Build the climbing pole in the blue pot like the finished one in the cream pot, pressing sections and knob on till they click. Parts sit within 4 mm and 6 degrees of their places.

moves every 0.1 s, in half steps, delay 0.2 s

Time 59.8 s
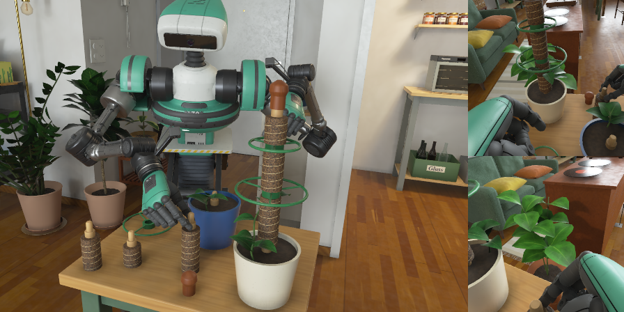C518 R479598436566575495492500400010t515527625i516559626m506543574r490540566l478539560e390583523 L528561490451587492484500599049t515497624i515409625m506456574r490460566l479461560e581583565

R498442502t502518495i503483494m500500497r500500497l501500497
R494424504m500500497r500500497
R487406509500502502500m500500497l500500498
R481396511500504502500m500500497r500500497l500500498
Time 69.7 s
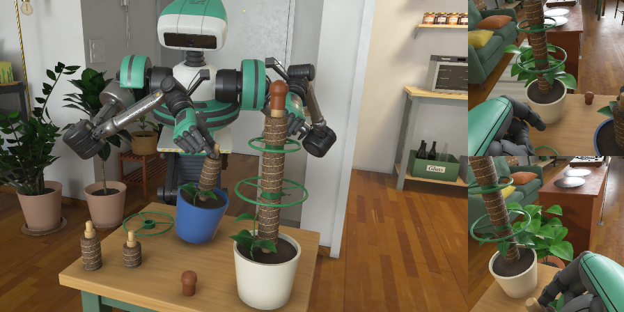C518 R490568471565575487479501402010t518527625i518558625m506545562r490543556l478542551e392576517 L528561490451587492484501599049t515497624i515409625m506456574r490460566l479461560e581582566

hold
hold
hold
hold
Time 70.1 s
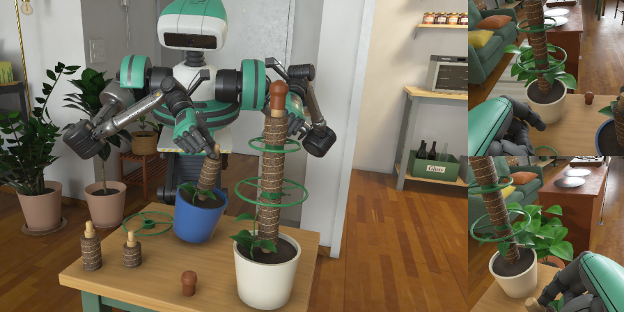C518 R490568471565575487479501402010t518527625i518558625m506545562r490543556l478542551e392576517 L528561490451587492484501599049t515497624i515409625m506456574r490460566l479461560e581582566

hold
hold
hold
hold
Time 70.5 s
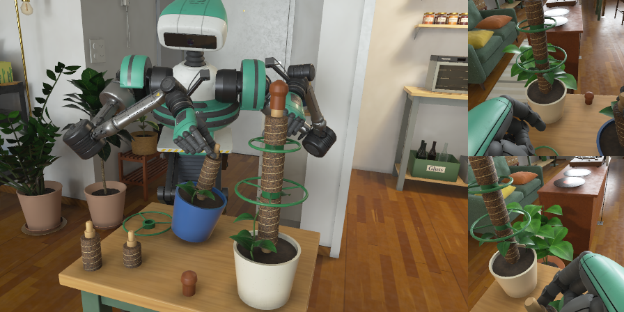C518 R490569471565575487479501402010t518527625i518558625m506545562r490543556l478542551e392576517 L528561490451587492484501599049t515497624i515409625m506456574r490460566l479461560e581582566

Rt503519495i501484494
hold
hold
hold
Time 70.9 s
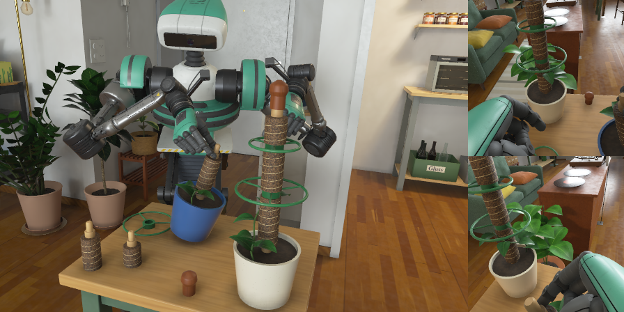C518 R490569471565575487479501402009t518527625i517558625m506545562r490543556l478542551e392576517 L528561490451587492484501599049t515497624i515409625m506456574r490460566l479461560e581582566

hold
hold
hold
hold
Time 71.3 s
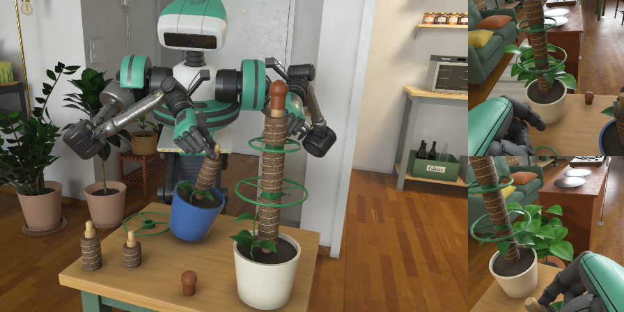C518 R490569471565575487479501402009t518527625i517558626m506545562r490543556l478542551e392576517 L528561490451587492484501599049t515497624i515409625m506456574r490460566l479461560e581582566

hold
hold
hold
hold
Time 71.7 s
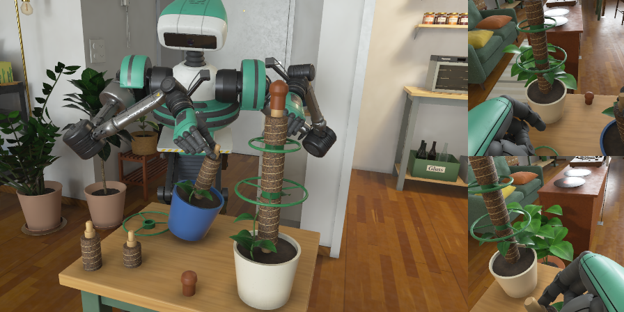C518 R490569471565575487479501402009t518527625i517558626m506545562r490543556l478542551e392576517 L528561490451587492484501599049t515497624i515409625m506456574r490460566l479461560e581582566

hold
hold
hold
hold
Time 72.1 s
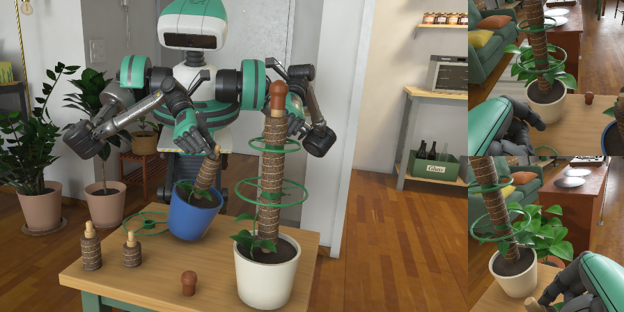C518 R490569471565575487479501402009t518527625i516558626m506545562r490543556l478542551e392576517 L528561490451587492484501599049t515497624i515409625m506456574r490460566l479461560e581582566

hold
hold
Rt502518495
hold
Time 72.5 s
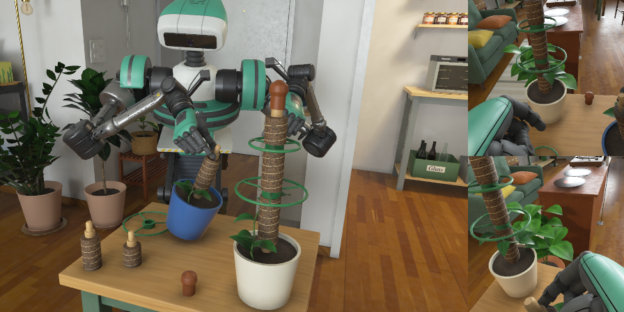C518 R490569471565575487479501402009t518527625i516558626m506545562r490543556l478542551e392576517 L528561490451587492484501599049t515497624i515409625m506456574r490460566l479461560e581582566

hold
hold
hold
hold
